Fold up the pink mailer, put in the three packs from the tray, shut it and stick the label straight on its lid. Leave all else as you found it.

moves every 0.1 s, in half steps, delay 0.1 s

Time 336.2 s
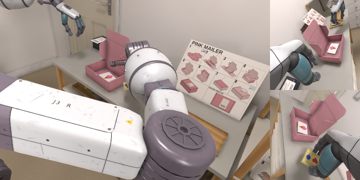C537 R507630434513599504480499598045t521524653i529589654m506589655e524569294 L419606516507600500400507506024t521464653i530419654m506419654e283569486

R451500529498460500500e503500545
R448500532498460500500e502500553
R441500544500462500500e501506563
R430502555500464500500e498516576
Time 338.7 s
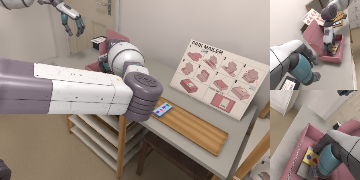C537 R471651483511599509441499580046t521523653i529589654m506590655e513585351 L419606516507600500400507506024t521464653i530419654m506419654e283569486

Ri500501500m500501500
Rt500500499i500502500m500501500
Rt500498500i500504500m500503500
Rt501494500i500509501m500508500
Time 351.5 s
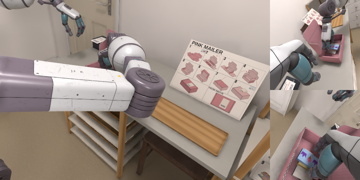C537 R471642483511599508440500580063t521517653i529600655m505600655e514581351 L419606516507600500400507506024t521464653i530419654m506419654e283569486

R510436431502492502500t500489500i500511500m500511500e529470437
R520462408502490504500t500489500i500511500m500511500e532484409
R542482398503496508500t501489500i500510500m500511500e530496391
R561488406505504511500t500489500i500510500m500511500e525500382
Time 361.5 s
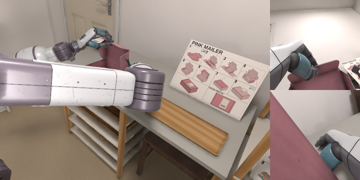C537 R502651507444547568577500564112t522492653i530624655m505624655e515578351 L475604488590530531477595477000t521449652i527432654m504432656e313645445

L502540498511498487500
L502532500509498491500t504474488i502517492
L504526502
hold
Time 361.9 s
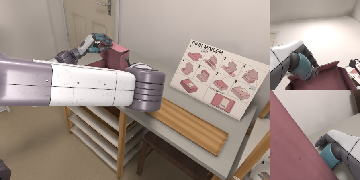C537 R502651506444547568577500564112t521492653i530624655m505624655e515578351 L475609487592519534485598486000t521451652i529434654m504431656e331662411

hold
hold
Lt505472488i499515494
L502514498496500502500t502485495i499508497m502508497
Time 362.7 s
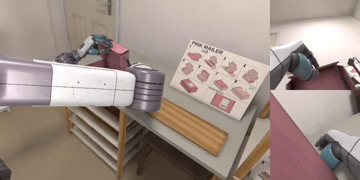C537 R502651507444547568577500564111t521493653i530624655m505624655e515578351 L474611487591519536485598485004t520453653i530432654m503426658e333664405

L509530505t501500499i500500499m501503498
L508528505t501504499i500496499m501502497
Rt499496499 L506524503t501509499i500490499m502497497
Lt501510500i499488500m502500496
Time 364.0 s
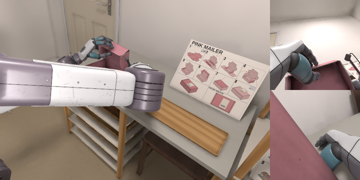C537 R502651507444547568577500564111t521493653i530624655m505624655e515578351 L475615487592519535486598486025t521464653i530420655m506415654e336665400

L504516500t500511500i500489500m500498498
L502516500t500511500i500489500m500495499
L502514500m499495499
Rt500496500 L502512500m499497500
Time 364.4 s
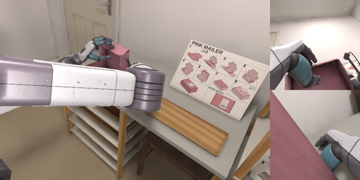C537 R502651507444547568577500564111t522492653i530624655m505624655e515578351 L475617487592519535485598485050t521477653i530406655m507407653e337665399

L502510500m499500500
L500510500
L500510500m500503500
L500512500m500504500
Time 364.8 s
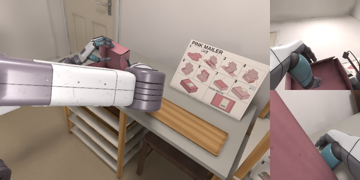C537 R502651507444547568577500564113t522491653i530624655m505624655e515578351 L475618487592519535485598485060t521481653i530402654m506400653e337665398

L500512500m500505500
Rt499499500 L500512500m500506500
L502512500m500508500
L498508498
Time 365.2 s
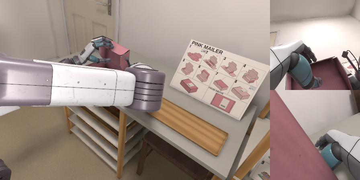C537 R502651507444547568577500564113t521491653i530624655m505624655e515578351 L474620487592519535485598485061t521482653i530402654m506398654e337665397

L489496489493500505500m500510499
L480484482489500509500m500511499
Rt500500499 L478474479489500511500
L486472484489500511500m500508499
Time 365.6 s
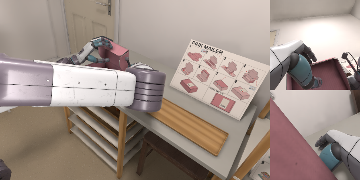C537 R502651506444547568577500564113t521491653i530624655m505624655e515578351 L472618484591523535483597482059t521482653i530402654m506401655e329665402

L489480491489498511500e398434656
Rt500499500 L491484493489498511500m500503499e422426640
L491484495491498511500m500501499e442426620
L494474495486498515500m500500499e459418618
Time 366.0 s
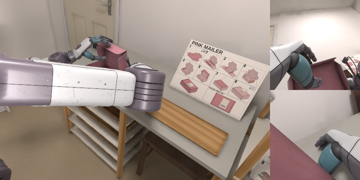C537 R502652507444547568577500564112t521491652i530624655m505624655e515578351 L470614482588532534476594474057t521482653i530402654m506407654e309653431

Rt500501501 L496468498481496522500e472400630
L500460500479494528500m500499500e489388632
L504460502476492532500m500497500e509388622
L508460503474494531500m500496501
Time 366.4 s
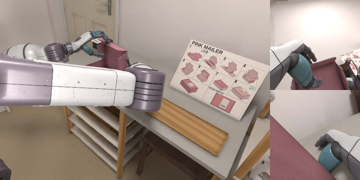C537 R502651507444547568577500564113t521491653i530624655m505624655e515578351 L469608481582547532465586463057t521482653i530402654m506406654e303635456

L509460505474494533500
L511462509476494534500
L513464511476494534500
L517468514476496534500
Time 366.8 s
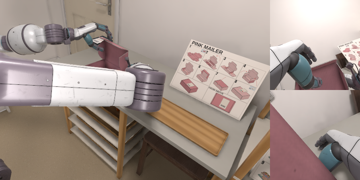C537 R502651507444547568577500564112t521492653i530624655m505624655e515578351 L470601482567569526450569447059t521482653i530402654m506402654e311616474

L520468516476496534500e565426549
L520470518476496534500e568428542
L522472519476496534500e573434534
L524474521476498532500
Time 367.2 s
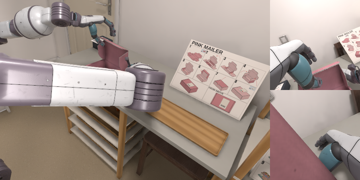C537 R502652507444547568577500564112t521492653i530624655m505624655e515578351 L473596485548586515439546435059t521482653i530402654m506402654e324602483

L526482523479498528500
L522488523482498520500
L513494513
hold
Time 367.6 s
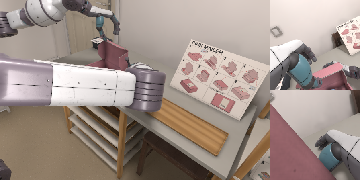C537 R502652507444547568577500564112t521492653i530624655m505624655e515578351 L477593489530595502433522429059t521482653i530402654m506402654e337592487

L498500500500500500500
hold
hold
hold
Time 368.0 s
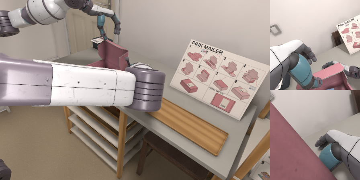C537 R502651507444547568577500564112t521492653i530624655m505624655e515578351 L477592489529596500433521429059t521482653i530402654m506402654e338591487

hold
hold
L500502500
hold
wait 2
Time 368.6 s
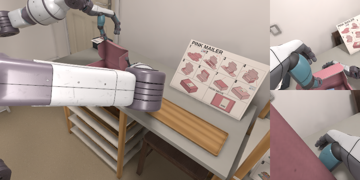C537 R502652507444547568577500564112t521492653i530624655m505624655e515578351 L477593490529596500433521429059t521482653i530402654m506402654e338592487

R498500504500498500500 L505504507491500505500t500499500i500501500m500501500
R497500506500496500500 L511508513481500512500t500495500i500504500m500505500
L514512520472500515500t501496500i500502500m500501500
L516516520470500517500t501487498i500508499m500504499
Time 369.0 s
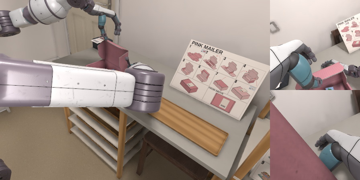C537 R502651507443547567576500565112t521492653i530624655m505624655e515579351 L478593490525597494432514428056t521480653i530404654m506404654e340591487

L516518518468500517500t500499500i500502500m500502500e540482500
L514516518468498519500t500495500i500504500m500503500
L514514520468498517500t500505501i500498501m500500501
L514518518470498517500
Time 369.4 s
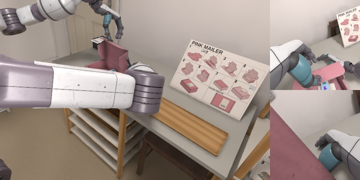C537 R502652507442547567576500565112t521492653i530624655m505624655e515580351 L480597493513595472432488427046t521474653i530408654m506407654e349587487

L511522513476500513500
L504526504483500510500
L493532493
R498500500 L482530482
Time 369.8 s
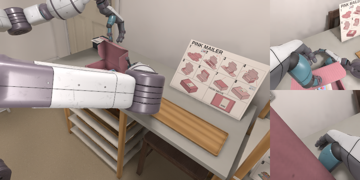C537 R502652507442547567576500565112t521492653i530624655m505624655e515580351 L482601495504589455435469431050t522477653i530407655m506407655e356586486

L477530475
L475526475t499499500
L475526473502500498500
L475524473505500494500
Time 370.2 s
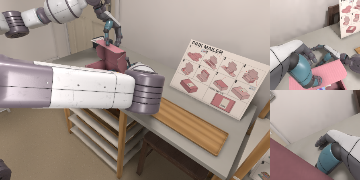C537 R502652507442547567576500565112t521492653i530624655m505624655e515580351 L478607491504589455435468431050t522477653i530407655m506407655e351591485

L475522473511500487500
L475518473518500482500e436526497
L473518473522500480500
L477516473520500482500t499500500
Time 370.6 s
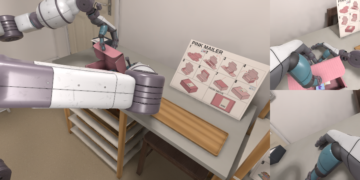C537 R502652507442547567576500565112t521492653i530624655m505624655e515580351 L473611486511592462433479429049t521477653i530407655m506407655e341597485

L486512482511500489500m500501499
hold
Lm500502499
hold
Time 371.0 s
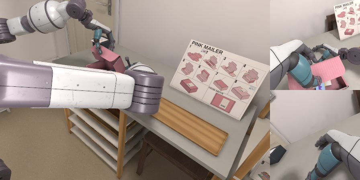C537 R502652507442547567576500565112t521492653i530624655m505624655e515580351 L470613483519594471432491427050t521477653i530407655m506406655e333600484

hold
L491508491509500491500m500502500
L482514482518502482500
L473522473525502477500t501500500
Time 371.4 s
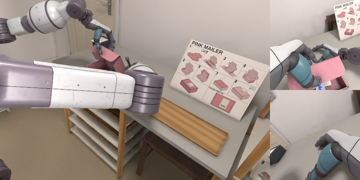C537 R502652507442547567576500565112t521492653i530624655m505624655e515580351 L470613482521594473432494427050t521477653i530407655m506407654e332601483

L469522470527502475500
L469528470527500473500
L473532471527500473500
L480536478527500473500t499499500e432546464
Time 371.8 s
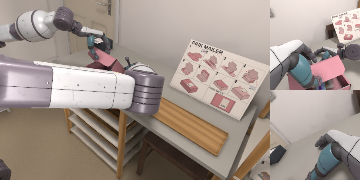C537 R502652507442547567576500565112t521492653i530624655m505624655e515580351 L465618478537592489432519429050t522477653i530407655m506407655e318609479

L486536484527502473500
L493538491525502475500
L498540498520500480500
L504542504516500486500
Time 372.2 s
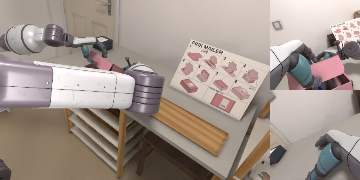C537 R502651507443547567576500565112t521492653i530624655m505624655e515580351 L463624475553585506437543435049t522477653i530407655m506408654e306618471

L507544507509500491500
L505546507502500498500t499499499e494518483
L502540502496500502500m499500500e499508494
L500526500e500502498
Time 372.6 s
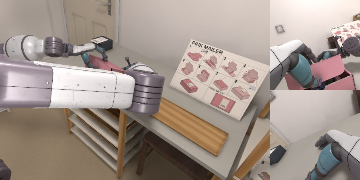C537 R502651507443547567576500565111t521492654i530624655m505624655e515580351 L463632476558581511440551439051t521478653i530407655m506407654e303624466

L500514500498498502500
Rt500499499 Lt500497500i500501500m500501500
Rt501499499 Lt501494500i500504500
L502502502500500502500t501493500m500502500
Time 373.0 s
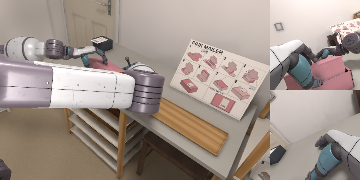C537 R502651507443547567576500565111t521493654i530624655m505624655e515580351 L463635475557581510440550438053t521480653i530407655m505406654e303625465

Rt500497499 L502498500497498510500t501499500i500497500m500497500
Rt500496499 L502494496494494517500t500510500i500485500m500489500
L504496496489492525500t500517500i500479500m500484500
Rt500496500 L504498496485494528500t500517500i500483500m500485500
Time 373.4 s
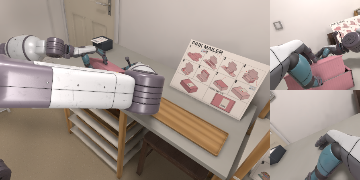C537 R502652507442547567576500565111t522493653i530624655m505624655e515580351 L463634475552585510438546436057t521481653i530404655m506401655e305623467

L504502500485496530500
L504504502485498528500t500506500m500497500
L502510500489498523500
L500514500492498515500
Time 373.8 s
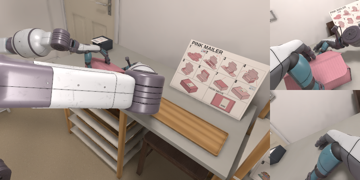C537 R502652507442547567576500565113t521491653i530624655m505624655e515580351 L463635474534594502433526430091t521499653i530388655m506386654e315619472

Rt500499500 L500516500495500509500t500495500
L500516500t500491501i500502500m500502500
Rt500500499 L498516498498500502500t500491501i500503500m500502500e498498500
L495518493t500501500i500499500m500501500
